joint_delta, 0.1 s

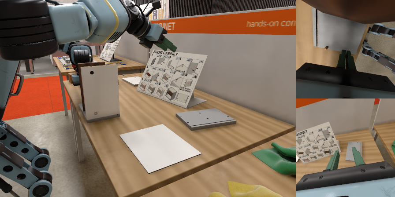R joints 98 77 -66 117 52 -51 46, 592 -388 1083, 86 7 -50, 8 -100 0, 40. L joints 92 14 -94 112 66 -90 8, 347 -1 810, 0 0 -100, -100 0 0, 5. Torso joints 425. Base. Camera 179 -988 1139, 45 83 -33, 88 -48 1

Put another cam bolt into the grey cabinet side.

L498500498500498502499495
